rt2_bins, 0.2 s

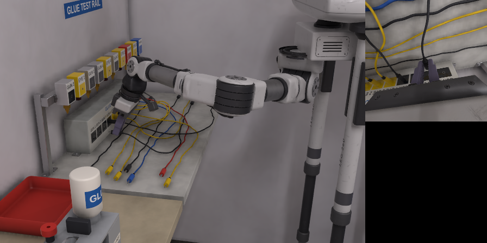R 803 0 54, 37 -7 -93, 19 98 0, 12. Base. Camera 588 1285 573, 1 -93 -36, -100 0 -1

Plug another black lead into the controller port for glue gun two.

0 131 127 128 128 128 127 254 128 128 128
